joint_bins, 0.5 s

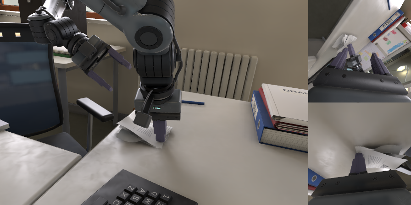R joints 47 9 -67 36 -51 -15 3, 547 -67 18, 8 34 -94, -100 -3 -9, 0. L joints 1 24 -71 99 51 -28 -36, 401 41 121, 86 -18 -48, 50 50 71, 70. Torso joints 529. Base. Camera 599 -557 291, -14 92 -36, 98 18 7

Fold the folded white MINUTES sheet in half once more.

128 128 128 127 128 128 128 0 132 148 181 133 64 91 240 155 129 128 128 128
